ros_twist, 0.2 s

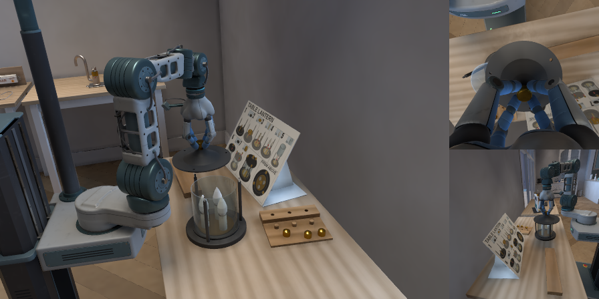R 375 168 276, 0 1 -100, 76 65 1, 23, tips 0 -20 157, 21 0 158, 0 22 157, -21 0 157. Base. Camera 307 -974 785, 12 90 -43, 99 -15 -5

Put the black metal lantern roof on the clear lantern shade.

twist: {linear: {x: 0.052, y: -0.229, z: 0.028}, angular: {x: -0.01, y: 0.01, z: -0.01}}
gripper: {position: 0.008}
thumb: {thumb_x: 0.000, thumb_y: 0.000, thumb_z: 0.000}
index: {index_x: 0.000, index_y: 0.000, index_z: 0.000}
middle: {middle_x: 0.000, middle_y: 0.000, middle_z: 0.000}
ring: {ring_x: 0.000, ring_y: 0.000, ring_z: 0.000}
cmd_vel: {linear: {x: 0.000, y: 0.000}, angular: {z: 0.00}}
